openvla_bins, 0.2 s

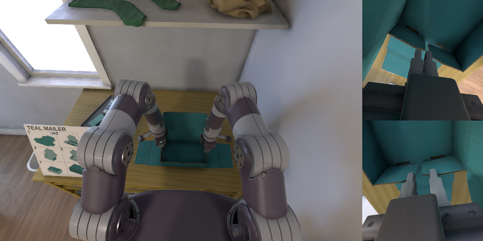R 140 148 908, 0 58 81, 4 -81 58, 26. L -110 129 907, 0 59 81, 29 77 -56, 6. Base. Head 2 54. Camera 899, 0 -59 -81

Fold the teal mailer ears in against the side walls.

128 128 128 128 128 128 72 127 129 125 128 99 89 57 128 128 128 128 128
